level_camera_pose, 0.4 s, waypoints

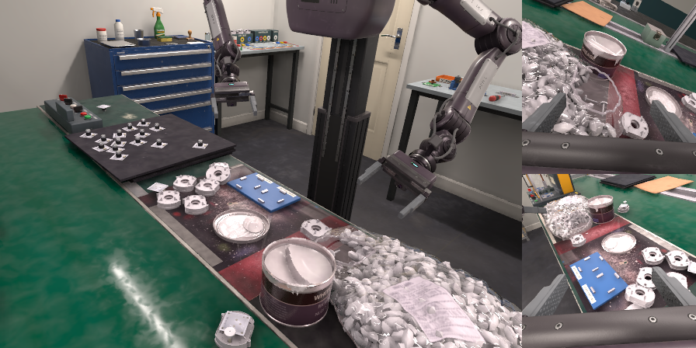R -59 361 1132, 20 41 -89, -98 5 -20, 110. L 300 418 750, -76 36 -55, -65 -29 70, 110. Base. Camera 557, 2 45 89, 100 -5 0
R485590533520541411402505480110 L575605437424536445435471570110 B500500500

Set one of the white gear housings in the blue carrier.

R485598533 L575604437424535445435471570110
